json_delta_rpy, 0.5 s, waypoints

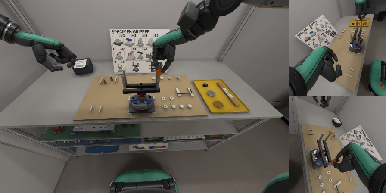R 462 -80 258, 0 2 -100, 71 70 2, 3, tips 15 34 124, 16 60 126, 7 44 63, -10 43 56, -22 41 51. L 480 272 248, -24 -24 -94, -70 71 0, 4, tips 18 -33 106, 18 -61 108, 6 -43 74, -10 -40 66, -22 -39 60. Base. Head -3 40. Camera 147 -4 455, 67 -4 -75, -5 -100 1

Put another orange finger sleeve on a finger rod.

{"right": {"position": {"x": 0.4, "y": 0.4, "z": -12.1}, "grip": 0.00, "thumb": {"thumb_x": -0.2, "thumb_y": 9.0, "thumb_z": -2.9}, "index": {"index_x": 1.9, "index_y": -9.2, "index_z": -2.8}, "middle": {"middle_x": 0.0, "middle_y": 0.1, "middle_z": 0.0}, "ring": {"ring_x": -0.2, "ring_y": 0.3, "ring_z": -0.3}, "little": {"little_x": 0.7, "little_y": 0.1, "little_z": 0.6}}, "left": {"position": {"x": 0.1, "y": 0.0, "z": -0.1}, "thumb": {"thumb_x": 0.5, "thumb_y": 0.0, "thumb_z": 0.0}, "index": {"index_x": -0.2, "index_y": -0.5, "index_z": -0.2}, "middle": {"middle_x": 0.0, "middle_y": -0.1, "middle_z": 0.2}, "ring": {"ring_x": 0.0, "ring_y": 0.0, "ring_z": -0.4}, "little": {"little_x": 0.3, "little_y": 0.0, "little_z": 0.0}}}
